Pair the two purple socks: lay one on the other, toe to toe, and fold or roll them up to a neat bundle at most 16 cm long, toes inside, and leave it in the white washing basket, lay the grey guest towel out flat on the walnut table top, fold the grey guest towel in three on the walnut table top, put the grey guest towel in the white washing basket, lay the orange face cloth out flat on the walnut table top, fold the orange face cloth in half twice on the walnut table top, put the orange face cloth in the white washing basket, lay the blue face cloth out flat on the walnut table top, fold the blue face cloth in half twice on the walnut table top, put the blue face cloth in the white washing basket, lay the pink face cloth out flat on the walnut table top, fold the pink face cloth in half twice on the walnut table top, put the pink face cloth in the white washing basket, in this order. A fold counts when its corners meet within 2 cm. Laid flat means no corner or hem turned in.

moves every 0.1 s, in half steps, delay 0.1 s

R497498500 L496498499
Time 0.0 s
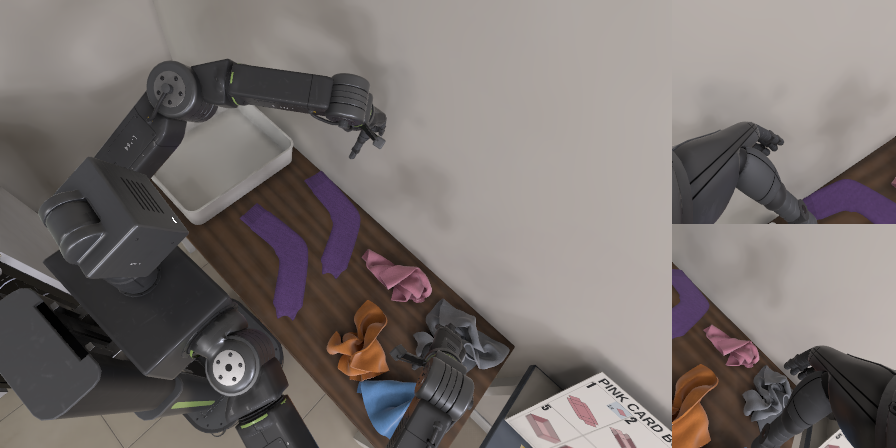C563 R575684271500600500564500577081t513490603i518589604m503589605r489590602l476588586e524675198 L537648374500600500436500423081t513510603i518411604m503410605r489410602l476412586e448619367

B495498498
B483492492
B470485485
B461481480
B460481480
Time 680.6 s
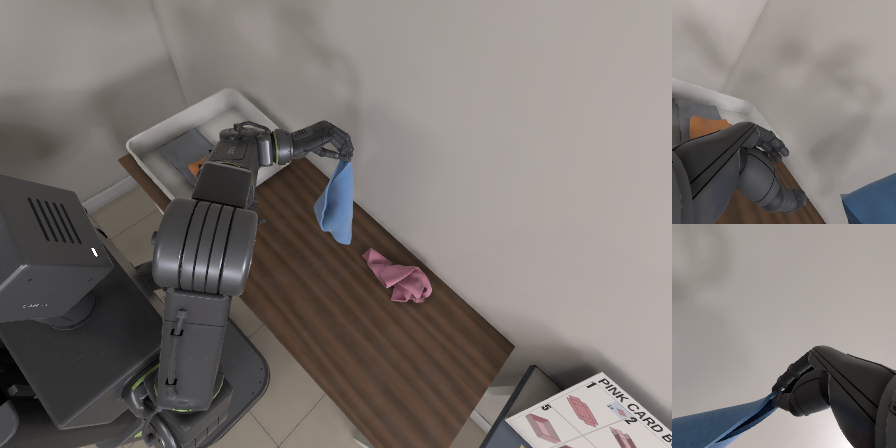C563 R522636355584554494549429551000t511535604i518544605m503546606r489538602l477540592e477588281 L475698353589525539540500409045t513489605i518433605m504432605r489431602l477430592e384730309

R494486491508498486500e476494499 L496486495
R498492493e486498499
hold
hold
hold
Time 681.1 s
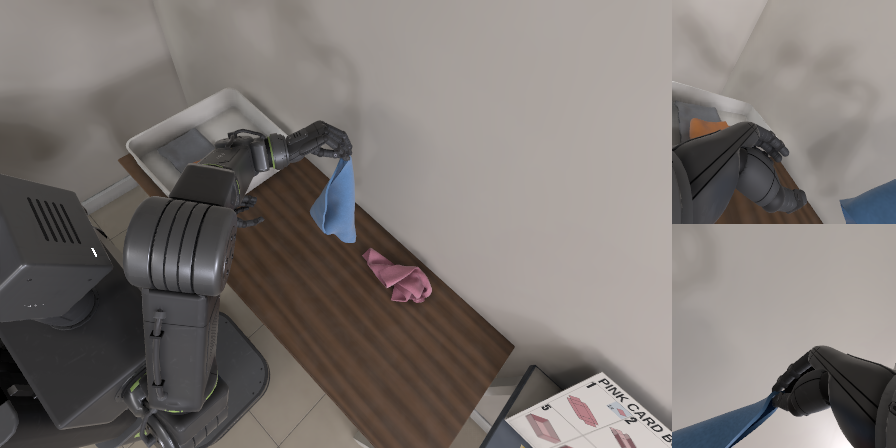C563 R522634355586550496545426550000t511535604i518544605m503546606r489538602l477540592e474587281 L475697353589525539540500409045t513489605i518433605m504432605r489431602l476430592e384730308

hold
hold
hold
hold
hold
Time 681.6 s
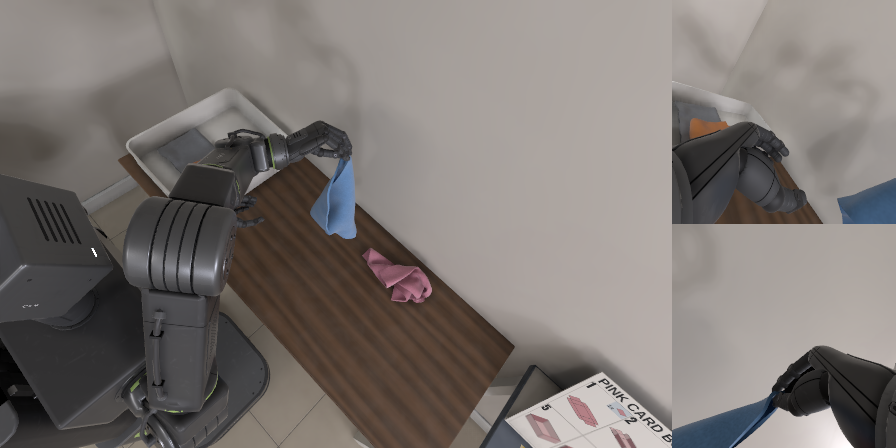C563 R522634355586550496545426550000t511535604i518544605m503546606r489538602l477540592e474587281 L475697353589524539540500409045t513489605i518433605m504432605r489431602l476430592e384730308

hold
hold
hold
hold
hold
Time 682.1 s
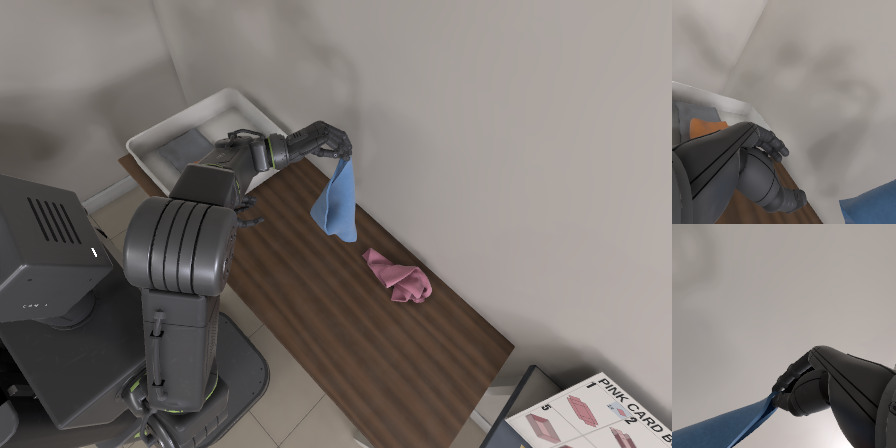C563 R522634355586550496545426550000t511535604i518544605m503546606r489538602l477540592e474587281 L475697353589524539540500409045t513489605i518433605m504432605r489431602l477430592e384730308

hold
hold
hold
hold
hold
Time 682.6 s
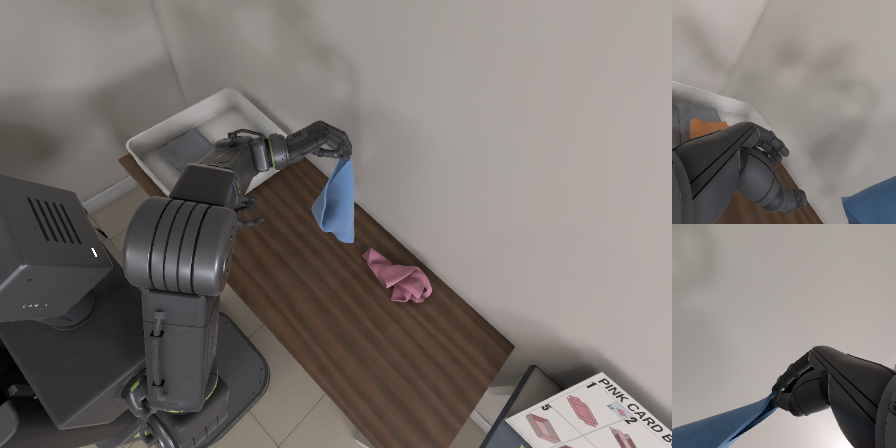C563 R522634355586550496545426550000t511535604i518544605m503546606r489538602l477540592e474587281 L475697353589524539540500409045t513489605i518433605m504432605r489431602l476430592e384730308

hold
hold
hold
hold
hold
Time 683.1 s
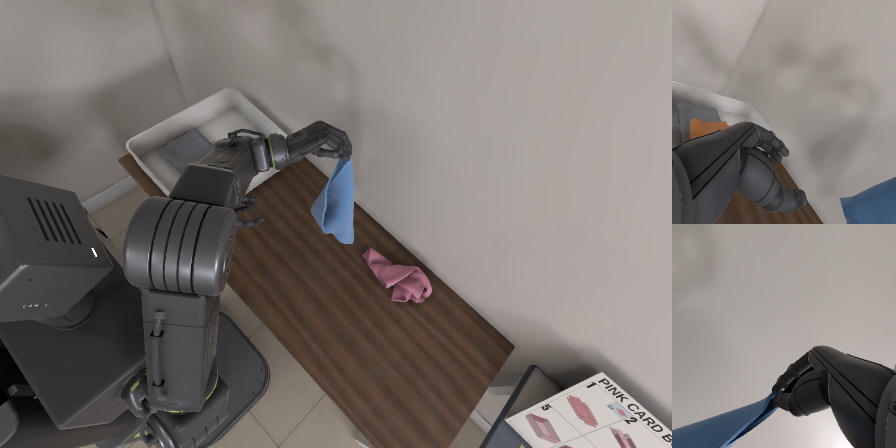C563 R522634355586550496545426550000t511535604i518544605m503546606r489538602l477540592e474587281 L475697353589524539540500409045t513489605i518433605m504432605r489431602l476430592e384730308

hold
hold
hold
hold
hold
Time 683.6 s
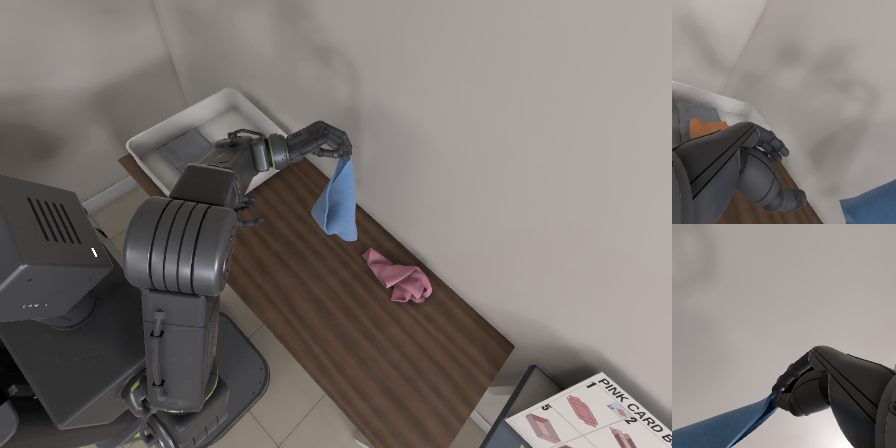C563 R522634355586550496545426550000t511535604i518544605m503546606r489538602l477540592e474587281 L475697353589524539540500409045t513489605i518433605m504432605r489431602l477430592e384730308

hold
hold
hold
hold
hold
